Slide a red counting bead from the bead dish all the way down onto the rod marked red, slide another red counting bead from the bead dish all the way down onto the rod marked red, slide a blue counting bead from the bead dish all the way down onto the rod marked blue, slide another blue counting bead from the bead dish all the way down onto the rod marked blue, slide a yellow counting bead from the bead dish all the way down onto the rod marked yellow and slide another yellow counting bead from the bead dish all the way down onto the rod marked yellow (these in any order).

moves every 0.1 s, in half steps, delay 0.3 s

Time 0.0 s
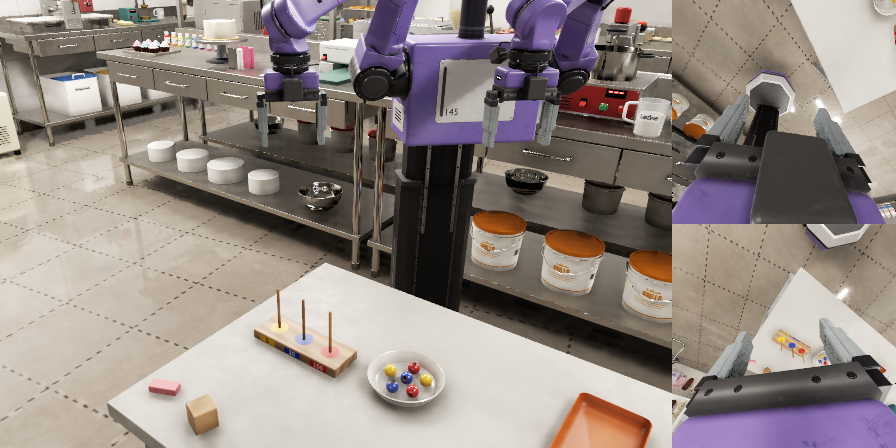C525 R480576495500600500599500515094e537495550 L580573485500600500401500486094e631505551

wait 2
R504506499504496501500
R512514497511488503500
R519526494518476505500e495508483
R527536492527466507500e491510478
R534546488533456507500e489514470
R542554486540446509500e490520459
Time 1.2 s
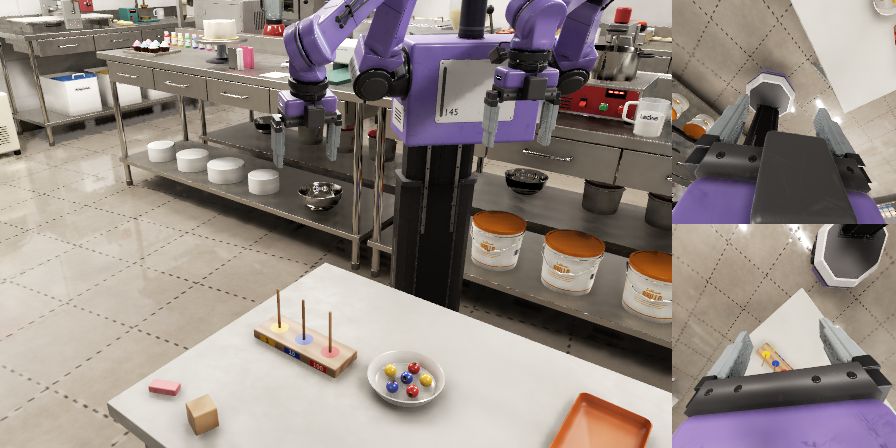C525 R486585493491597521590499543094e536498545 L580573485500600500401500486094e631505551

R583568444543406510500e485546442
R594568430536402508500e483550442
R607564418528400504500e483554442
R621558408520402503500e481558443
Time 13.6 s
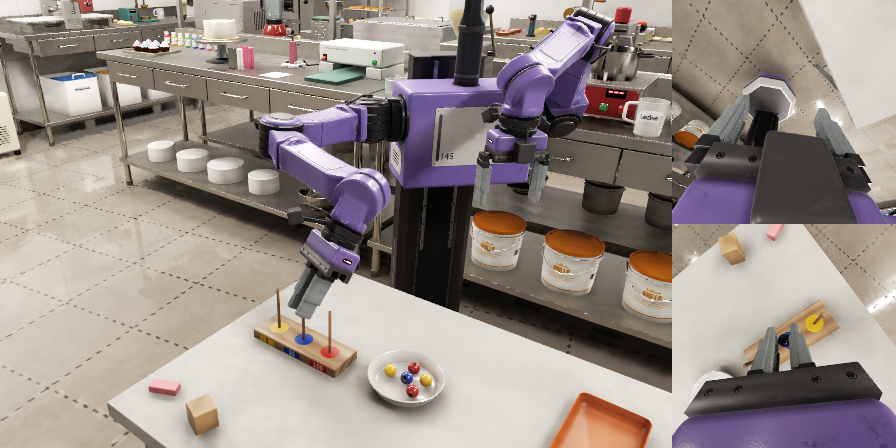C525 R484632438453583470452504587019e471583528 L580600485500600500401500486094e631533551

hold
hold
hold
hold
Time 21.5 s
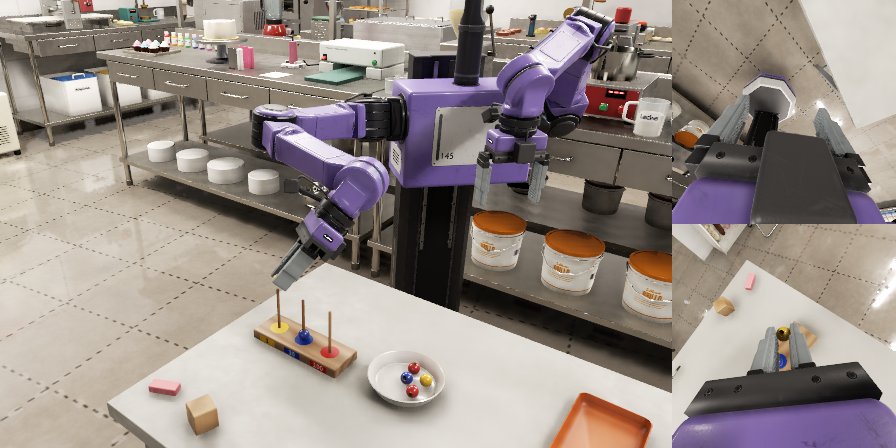C525 R475622447436573475480516597019e467579533 L580600485500600500401500486094e631532551

R500512500502500501500
R501514502
R501514502
R500514500
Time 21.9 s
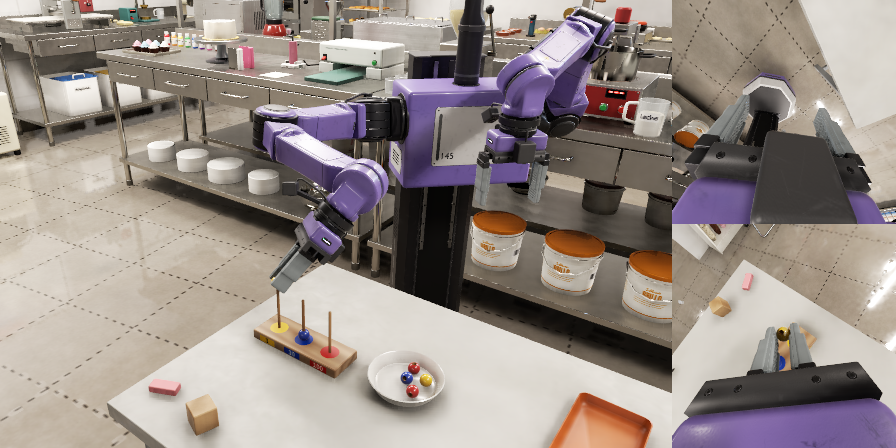C525 R475624447436573478481513597019e467579532 L580600485500600500401500486094e631532551

R500512500
hold
hold
hold
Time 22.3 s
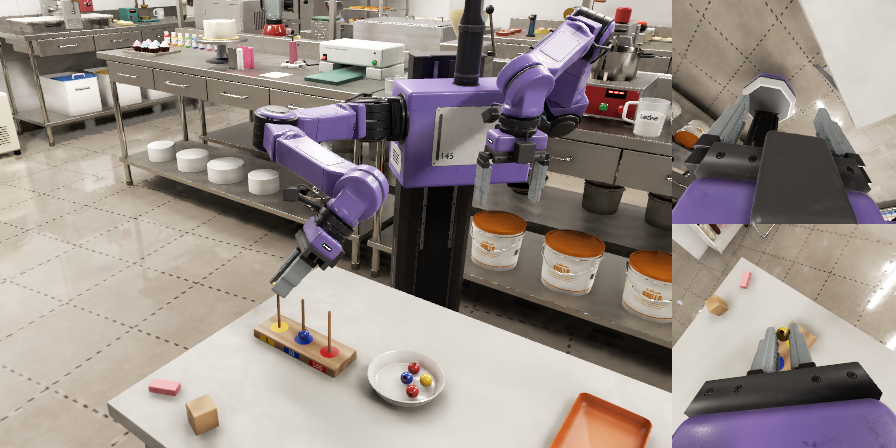C525 R475626447435573478481513597019e467580532 L580600485500600500401500486094e631532551

hold
R500506500e497510503
R500514500
R500530500
R500542500
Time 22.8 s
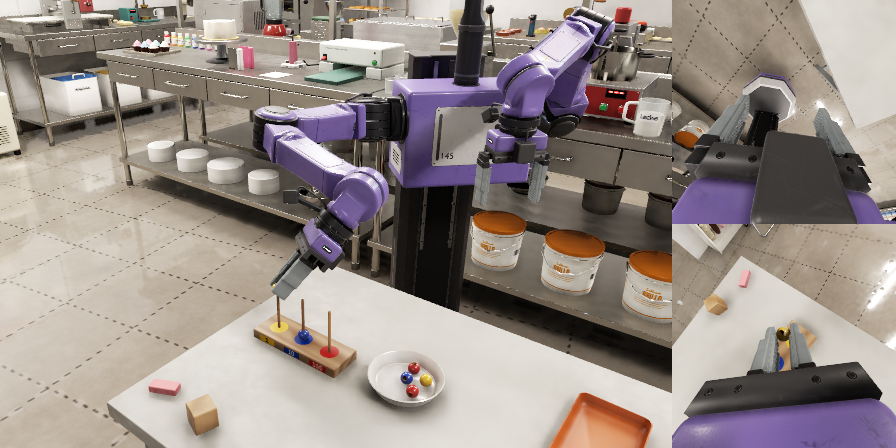C525 R475627447435573477481513597019e467580532 L580600485500600500401500486094e631532551

R500558500
R502564499
R500556500
R500542500500500500510
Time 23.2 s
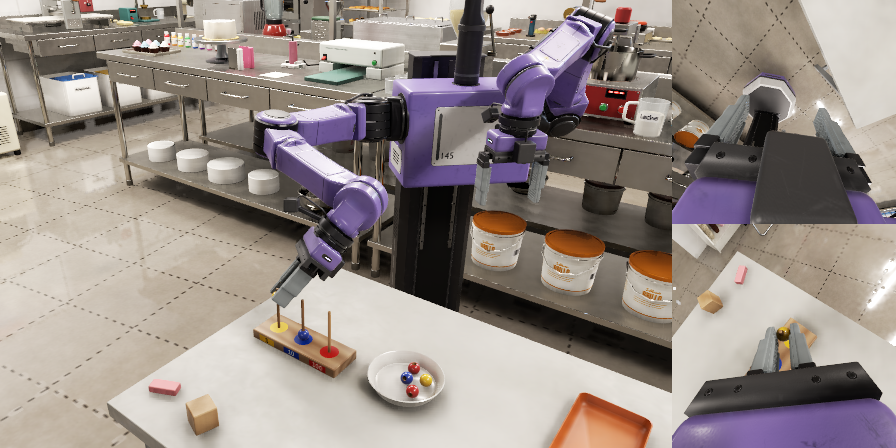C525 R475633447435573478481513597019e468582531 L580600485500600500401500486094e631532551

R500522500499500498506
hold
hold
hold
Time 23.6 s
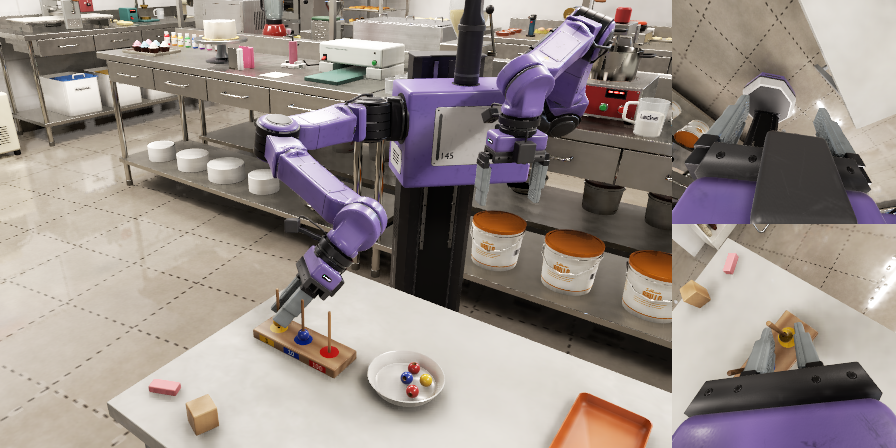C525 R475641447435573478481513597029e468584530 L580600485500600500401500486094e631532551

hold
R501486502
R501468502
R500436500e495486506
R502412499e497478505
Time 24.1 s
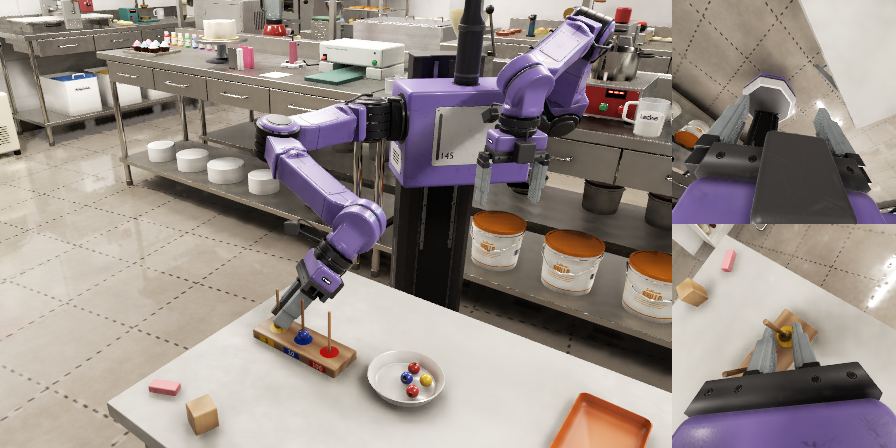C525 R475641447436573478481513597025e468584530 L580600485500600500401500486094e631532551

R504404499498500499500e499478502
R511416495496502495500e501478502
R532440482487508479500e508480493
R559464468480514460500e513486488
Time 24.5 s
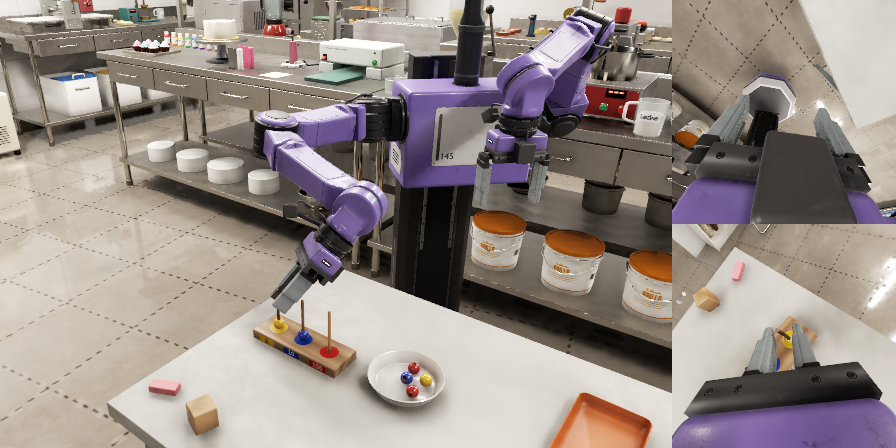C525 R475631447436573477481513597025e468582531 L580600485500600500401500486094e631533551

R584484454472522442500e516494485
R601496447468526428500
R610504442468530422500
R611510440470532419500
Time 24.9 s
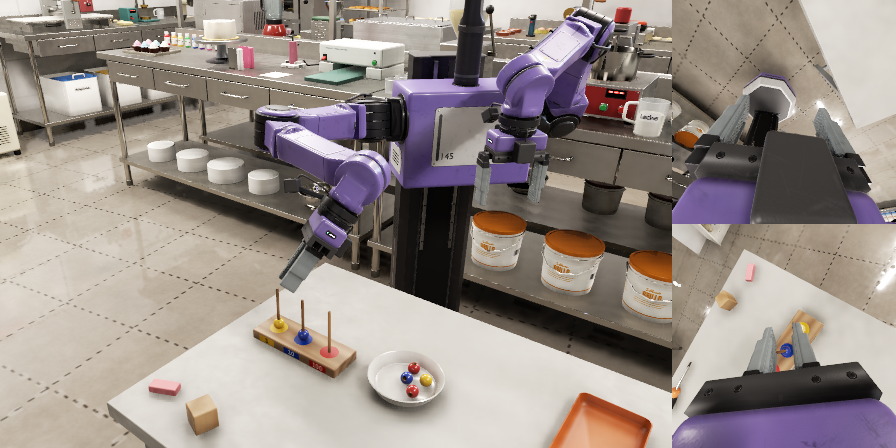C525 R481621444445580474488523597025e468579531 L580600485500600500401500486094e631533551

R613512439474534418500
R613512439479534415500
R613514439483534413500e518526482
R613514439486534412500e518536482
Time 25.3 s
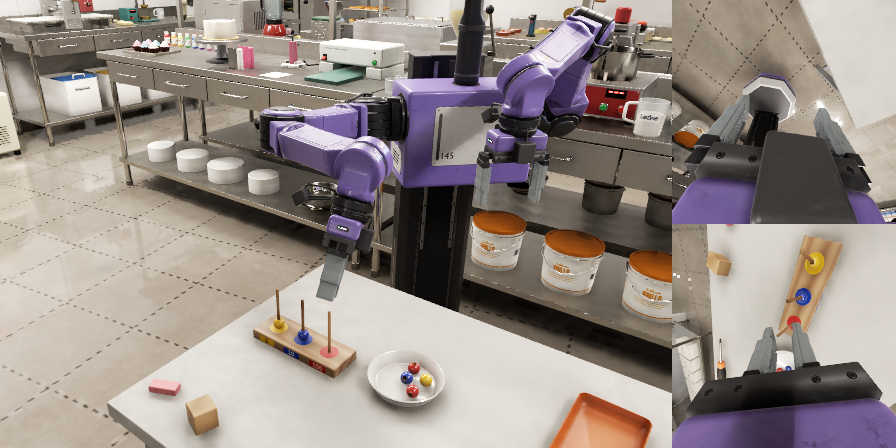C525 R501622433482592465523538589025e472579527 L580600485500600500401500486094e631532551

R613520439491532413500
R611526440495530412500
R604542444498528417500
R591554450501524427500
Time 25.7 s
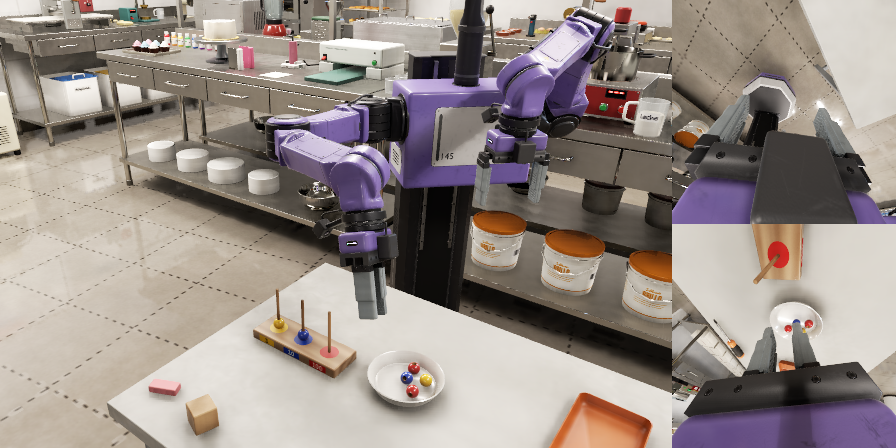C525 R517624424515590458552529580025e475582524 L580600485500600500401500486094e631533551

R564556464501516448500
R537550478501510468500
R516532491
R506518498498502494500
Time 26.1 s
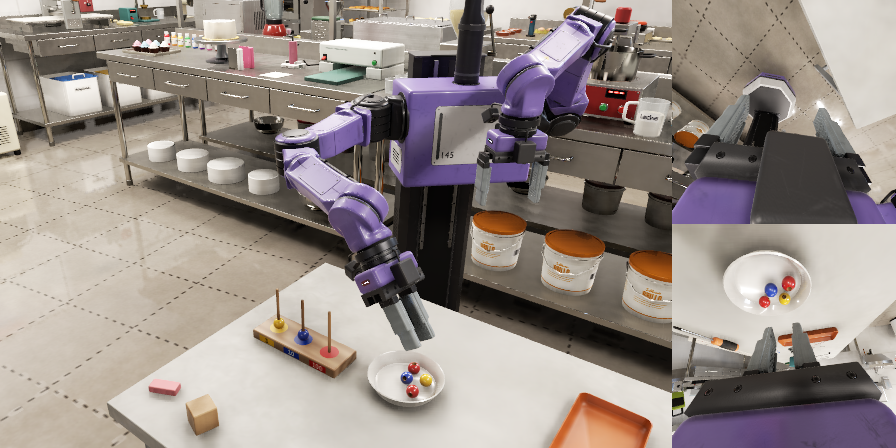C525 R535632415548574453571498570025e481591520 L580600485500600500401500486094e631532551

hold
R500502500
hold
hold
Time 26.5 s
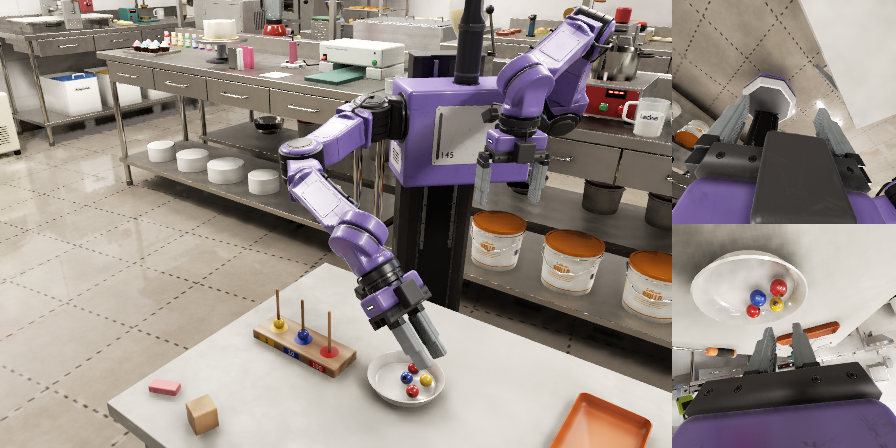C525 R537636414552571452573493568025e482594520 L580600485500600500401500486094e631532551

hold
R498506499508500500500
R497516497515498500500
R497532497519498501500e537510478
R501544498517498501500e538516480
R502544499e526522490
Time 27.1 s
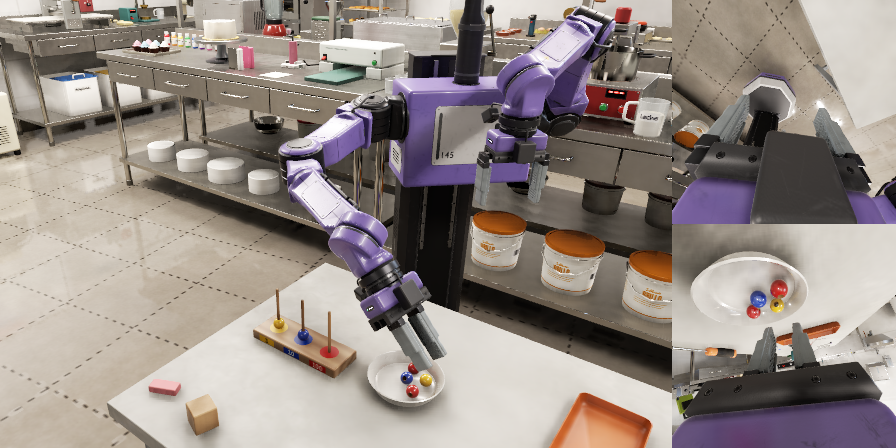C525 R537637413552571452573493568025e482594519 L580600485500600500401500486094e631532551

R501534502e513514494
Re504510499
R501508502
hold
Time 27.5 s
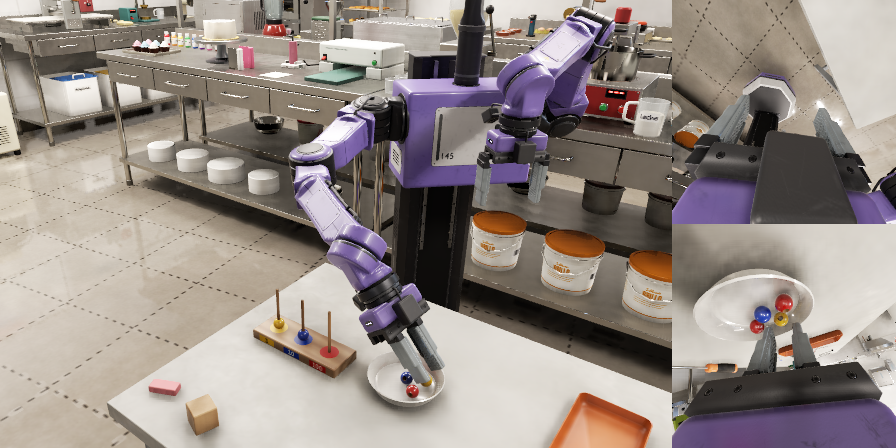C525 R537643413552575460572486568025e488596516 L580600485500600500401500486094e631533551

R502502499500500500488
hold
R500500500
hold
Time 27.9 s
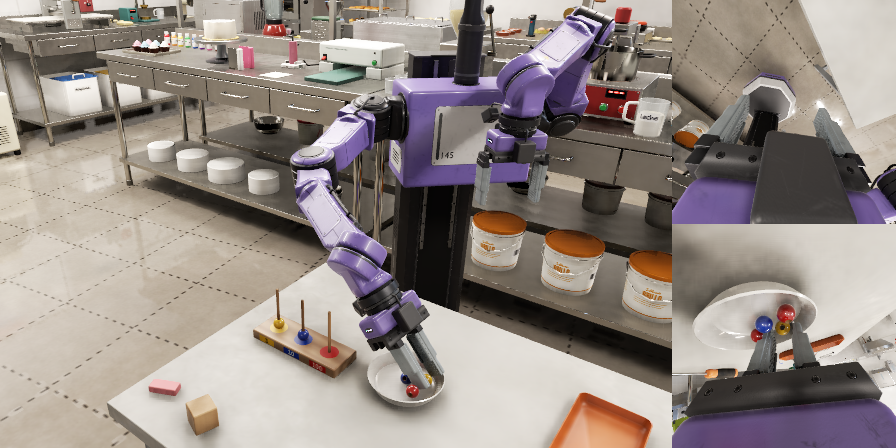C525 R537645413552576460572486568025e489597516 L580600485500600500401500486094e631532551

hold
R500500500500500500494
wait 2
R500484500
R496466499501500502500
R488432503500496506500
